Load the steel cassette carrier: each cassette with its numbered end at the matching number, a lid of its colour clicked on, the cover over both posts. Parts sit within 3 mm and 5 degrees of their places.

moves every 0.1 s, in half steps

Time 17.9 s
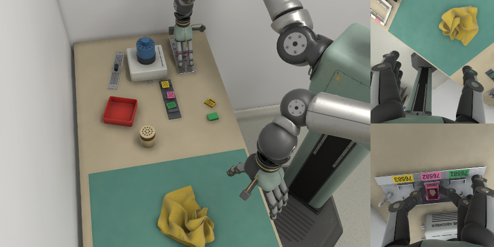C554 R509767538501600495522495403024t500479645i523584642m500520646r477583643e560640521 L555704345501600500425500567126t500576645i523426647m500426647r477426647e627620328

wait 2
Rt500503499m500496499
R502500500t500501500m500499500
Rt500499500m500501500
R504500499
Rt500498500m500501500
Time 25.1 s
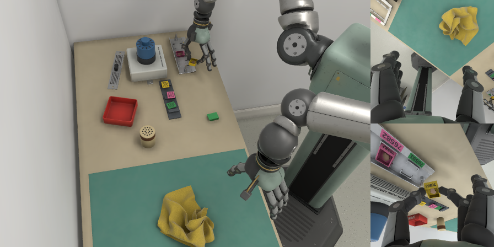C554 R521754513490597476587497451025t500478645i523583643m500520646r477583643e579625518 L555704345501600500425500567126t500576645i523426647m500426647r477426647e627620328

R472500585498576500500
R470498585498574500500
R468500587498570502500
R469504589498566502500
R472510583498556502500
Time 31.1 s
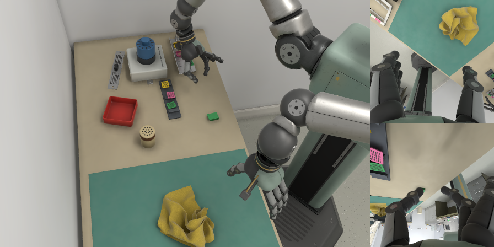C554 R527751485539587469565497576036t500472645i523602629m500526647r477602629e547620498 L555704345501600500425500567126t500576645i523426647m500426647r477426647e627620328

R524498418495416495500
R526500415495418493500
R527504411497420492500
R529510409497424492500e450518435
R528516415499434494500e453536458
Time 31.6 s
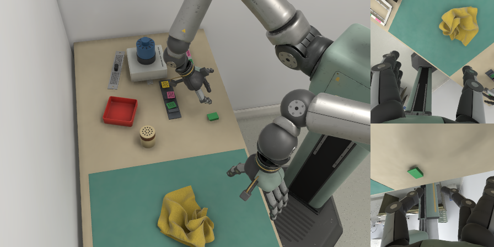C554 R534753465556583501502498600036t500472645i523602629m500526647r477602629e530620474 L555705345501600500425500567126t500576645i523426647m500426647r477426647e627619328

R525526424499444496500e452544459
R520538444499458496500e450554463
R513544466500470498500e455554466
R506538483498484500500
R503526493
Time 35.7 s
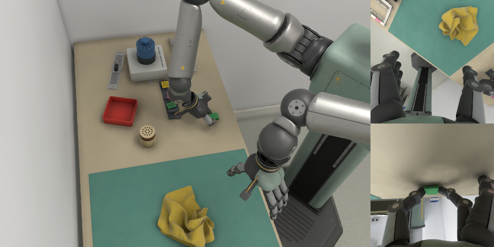C554 R538769453555581521466499594025t500477645i523593637m500519646r477596634e516638464 L555704345501600500425500567126t500576645i523426647m500426647r477426647e627619328

R504476501t500504499i500497502m500495499r500496503
R500454500499500508500t500503499i500498501m500496499r500496503
R492436499496500517500
R482440499495500523500i500501500
R470460500494498527500e539458533
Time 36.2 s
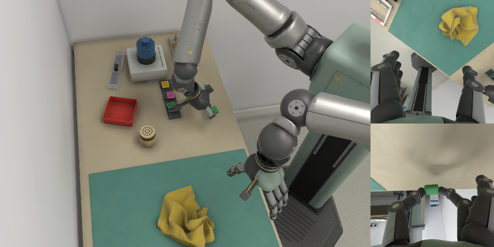C554 R535757452546587519466497594025t500477644i523590638m500519646r477591638e524625470 L555704345501600500425500567126t500576645i523426647m500426647r477426647e627619328

R462474502494498529500e532478542
R458478500494498529500e530482538
R458482500494498529500e528482526
R458490500495498533500
R459496498493498535500e519498532
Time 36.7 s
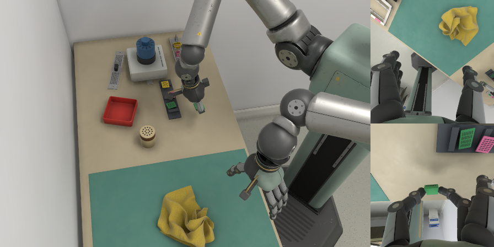C554 R524753452522596515466494594025t500477644i523591638m500519646r477591638e533619479 L554705345501600500425500567126t500576645i523426647m500426647r477426647e627620328

R457496498491498536500e517510546
R458498500491498536500e516510542
R458498500493498537500
R459498498493498537500
R459498498491498536500
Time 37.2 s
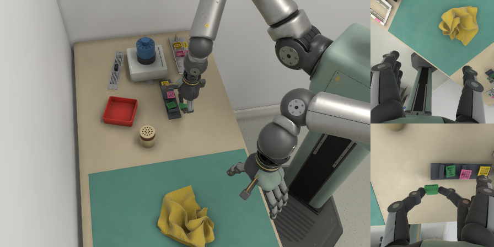C554 R509753452485599507467488594025t500477644i523591638m500519646r477591638e538620488 L555704345501600500425500567126t500576645i523426647m500426647r477426647e627619328

R458500500491498536500
R456500500491496536500
R456498500491496534500
R456498500491498534500
R457502498492500531500
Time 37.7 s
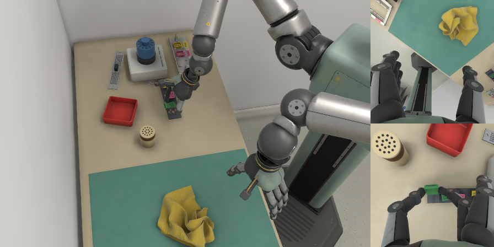C554 R496753451454589498469486594025t500477644i523591638m500519646r477591638e539625495 L555704345501600500425500567126t500576645i523426647m500426647r477426647e627619328

R462504500494500525500
R464506499493498523500
R464508499493498523500
R467520499493498521500e479540509
R474536500494498517500e471550506
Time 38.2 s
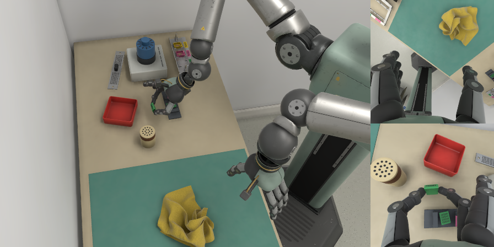C554 R485756451436577492471485595025t500477644i523591638m500519646r477591638e536633499 L555704345501600500425500567126t500576645i523426647m500426647r477426647e627619328

R486536500497500510500
R498526500
R504512499
hold
R504498499
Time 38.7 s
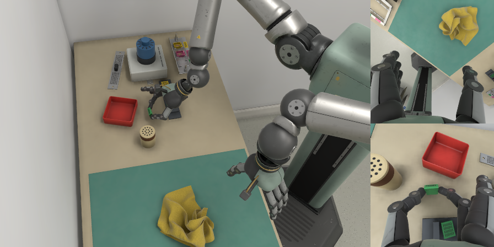C554 R482762451433573492472485595025t500477644i523591638m500519646r477591638e532641501 L555704345501600500425500567126t500576645i523426647m500426647r477426647e627619327

hold
hold
R502502500
R502506500
R502504502
R502502502
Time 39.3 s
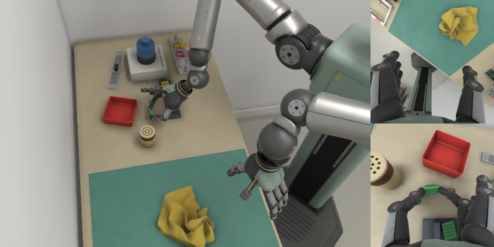C554 R482763451433574492472485595025t500477644i523591638m500519646r477591638e532642501 L555704345501600500425500567126t500576645i523426647m500426647r477426647e627619328

R502502500
R504502499
R504502501
R502504502
hold
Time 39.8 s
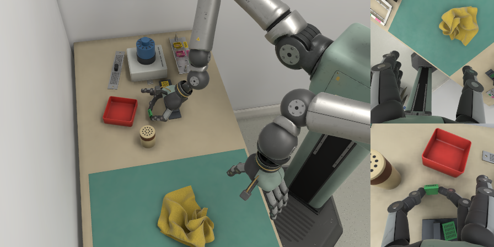C554 R482765451433574492472485595025t500477644i523591638m500519646r477591638e531643501 L555704345501600500425500567126t500576645i523426647m500426647r477426647e627619328

R502502500
R504502499
R504502499
R502502500
R502498500
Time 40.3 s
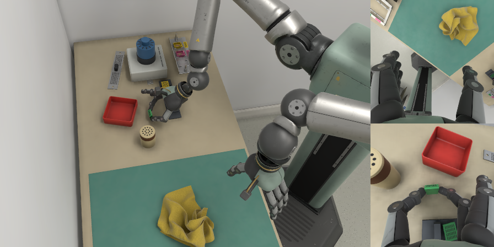C554 R482766451433574492472485595025t500478644i523591638m500520646r477591638e531644501 L555704345501600500425500567126t500576645i523426647m500426647r477426647e627619328

R502496500
hold
hold
hold
hold
R506500501
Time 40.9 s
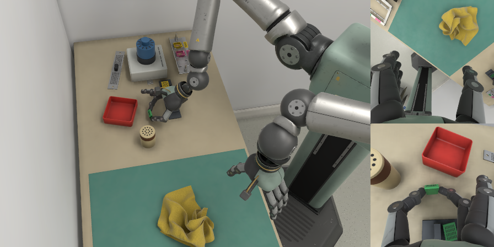C554 R482765451433574492472485595025t500478644i523591638m500520646r477591638e531644501 L555704345501600500425500567126t500576645i523426647m500426647r477426647e627619328

R508502503
R510502503
R510500503
hold
hold
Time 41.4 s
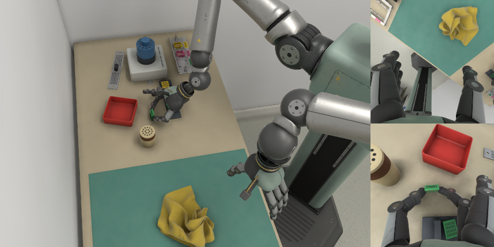C554 R484766451433574492472485595025t500478644i523591638m500520646r477591638e531644501 L555704345501600500425500567126t500576645i523426647m500426647r477426647e627619328

hold
R502500502t500501500m500498500
Rt500499500m500499500
Rm500501500
R502500500t500499500
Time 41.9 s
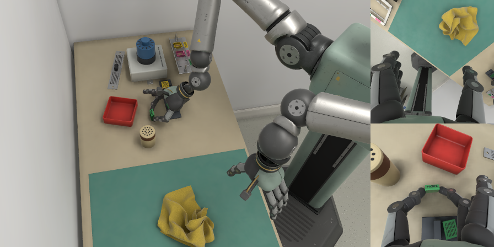C554 R484766452433574492472485595026t500477644i523591638m500521647r477591638e531644501 L555704345501600500425500567126t500576645i523426647m500426647r477426647e627619328

Rt500499500m500501500
Rt500498500m500501500
R502496500t500497500m500503500
R504492501t500499500i500501499m500502500r500501499
R508482501t500496500i500506495m500505500r500506496
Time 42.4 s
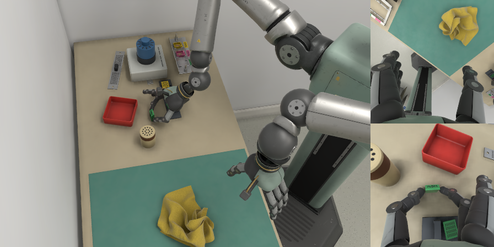C554 R484766452433574492472485595032t500474644i523591638m500523647r477591638e531644501 L555704345501600500425500567126t500576645i523426647m500426647r477426647e627619328

R510474501i500509493r500509494
R512470500i500509493r500509494
R512468502i500506495r500506495
R510468503i500504497
R508470503r500503497
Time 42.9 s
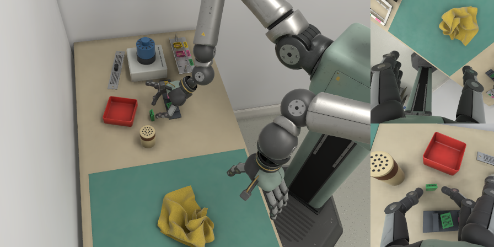C554 R486758452433574492472485595038t500471644i523601630m500527647r477600632e535636500 L555704345501600500425500567126t500576645i523426647m500426647r477426647e627619328

R504476501
R502480500
R502488500r500504496
hold
Rr500503498
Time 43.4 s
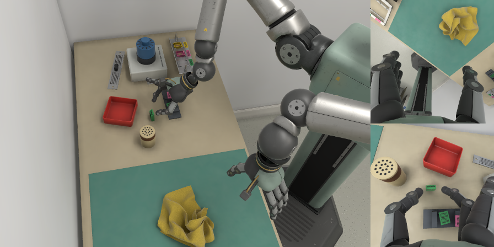C554 R487755452433574492472485595039t500471644i523603629m500527647r477600631e537632499 L555704345501600500425500567126t500576645i523426647m500426647r477426647e627619328

hold
R502496500t500501501m500498500
R495494497501500494500t500504501m500495500
R487490494502500484500m500495500
R473490494505502465500t500505500m500495500
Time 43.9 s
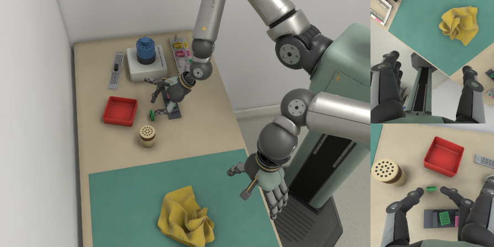C554 R486754451436576492471486595034t500473645i523603629m500524647r477602629e537630497 L555704345501600500425500567126t500576645i523426647m500426647r477426647e627619328

R465496493509502448500t500506500m500495500
R463504493511504434500t500506500m500495500
R467514493508506428500t500506500m500495500
R481524495505506439500t500506500m500495500
R495532497503504453500t500506500m500495500
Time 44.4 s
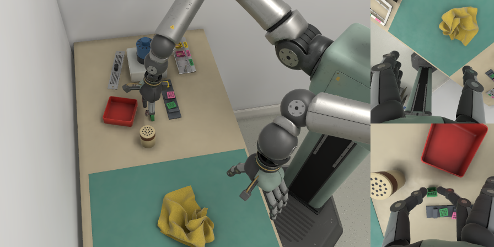C554 R477758450488599499470497595018t500481645i523603629m500517647r477602629e527634488 L554705345501600500425500567126t500576645i523426647m500426647r477426647e627619328

R502530498502500473500t500506500m500495500
R504522499t500506500m500495500
R504510501t500503499m500496499r500499501
Rt500506498i500497503m500491497r500495504
R502498500500500500500t500501500i500500499m500499500r500501500
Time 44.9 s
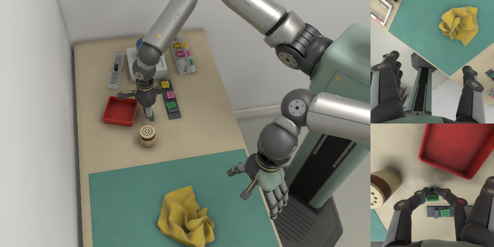C554 R477763449500600500469500595006t500487645i523603629m500511646r477602629e522639484 L555704345500600500425500567126t500576645i523426647m500426647r477426647e627619327

Rt500503499i500499500m500496499r500499500
Rt500499501i500502498m500502502r500503498
Rm500502501
R506498501
R508498503
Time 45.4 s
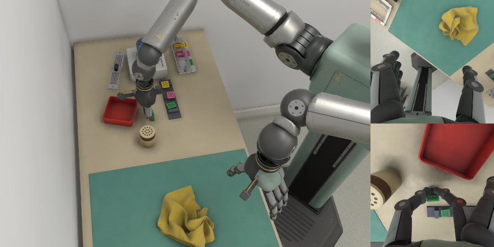C554 R477763449500600500470500595003t500489645i523603629m500509647r477603629e522639484 L555704345501600500425500567126t500576645i523426647m500426647r477426647e627619327

R508498503
R510498503
R513498504
R513496504
R512496502
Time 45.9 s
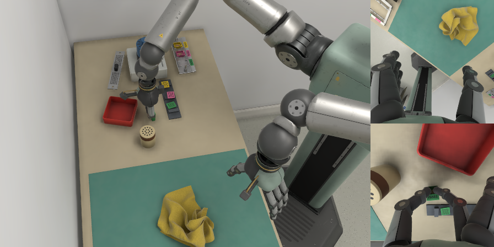C554 R479763450500600500470500595004t500488645i523603629m500510647r477603629e523639486 L555704345501600500425500567126t500576645i523426647m500426647r477426647e627619327

R513498504
R511498504
R510498503
R510498503
R508496503
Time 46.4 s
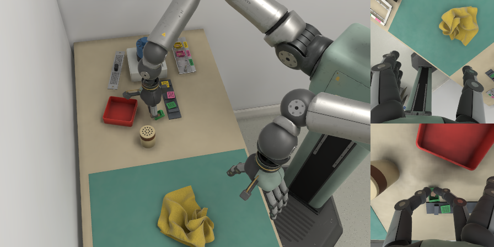C554 R481763451500600500469500595004t500488645i523603629m500510647r477603629e524638487 L555704345501600500425500567126t500576645i523426647m500426647r477426647e627619327

R506496501
hold
hold
R500492500
R498488498t500499500m500502500
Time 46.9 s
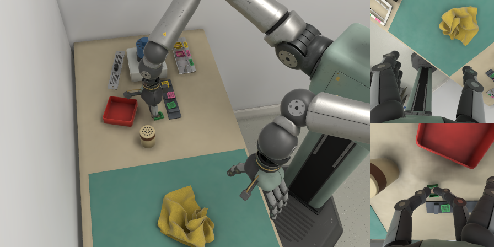C554 R482763451500600500470500595004t500488645i523603629m500510647r477603629e525638487 L555704345501600500425500567126t500576645i523426647m500426647r477426647e627619327

R496484499t500495500m500505500
R494484499t500492500m500508500
R494484499t500489500m500511500
R496484499t500488500m500512500
R500484498t500488500m500511500
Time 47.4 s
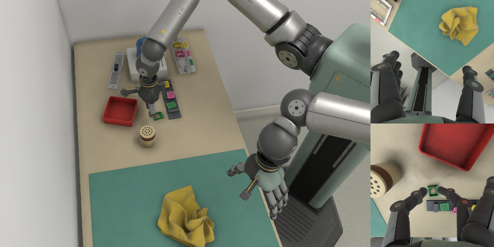C554 R480759450500600500469500595024t500479645i523603629m500520647r477603629e525636486 L555704345501600500425500567126t500576645i523426647m500426647r477426647e627619327

R504486499
R504488501
R502490502
hold
hold
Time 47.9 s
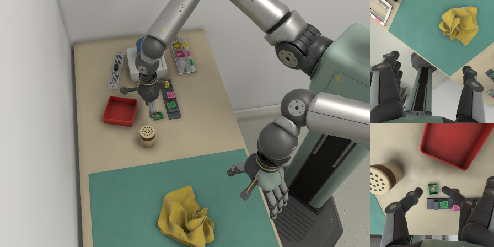C554 R479757450500600500469500595040t500470645i523603629m500528647r477603629e526634486 L555704345501600500425500567126t500576645i523426647m500426647r477426647e627619327

hold
R504496501500510500500t500502499m500498499
R506494501500522498500t500505499i500497503m500493499r500498502
R510492503500542498500t500501500i500500501m500499500r500499500
R515494504499560496500t500504499i500498502m500495499r500499501
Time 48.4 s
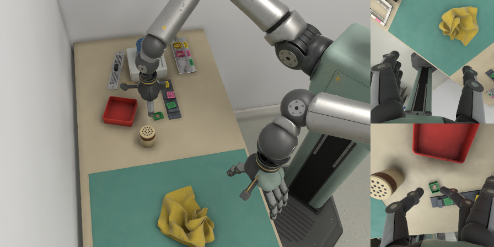C554 R481756451501600500493500600034t500473645i523602630m500524646r477601631e526635488 L555704345501600500425500567126t500576645i523426647m500426647r477426647e627619327

R517498506499580494500t500500501i500501499m500502500r500501499
R515498508499596494500i500501499r500503497
R515498508497604494500r500502498
R517498508495606495500m500501501r500502498e513522534
R517498508495606495500i500502498r500503497
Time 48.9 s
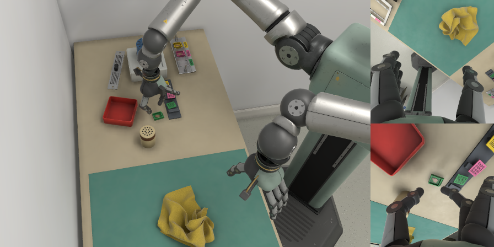C554 R484756452505600494576500566035t500473645i523601631m500526646r477600631e529641497 L554704345501600500425500567126t500576645i523426647m500426647r477426647e627619327

R517498506493608495500
R515500506493608497500t500500499
R515502506494608499500
R513506506492608499500
R511510504492606501500
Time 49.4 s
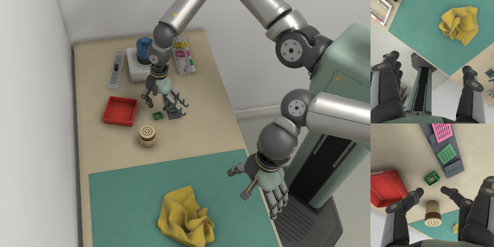C554 R487758454496599486595500470035t500473645i523601631m500525647r477600631e536644506 L555704345501600500425500567126t500576645i523426647m500426647r477426647e627619327

R508512503494598503500
R506512501494588503500
R506514499496572503500
R504516499496552503500
R502516500498528500500
